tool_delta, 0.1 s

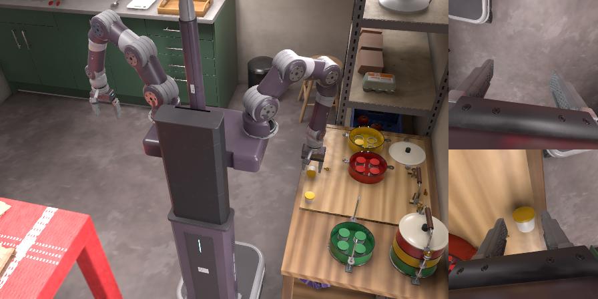R 317 1329 1346, 3 100 9, -95 0 30, 58. L -576 1129 1532, 0 100 0, -96 0 27, 94. Base. Camera 1396, -3 67 75, 100 5 0

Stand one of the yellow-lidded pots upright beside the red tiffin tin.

R501501510 L500500500500500500500 B500500500
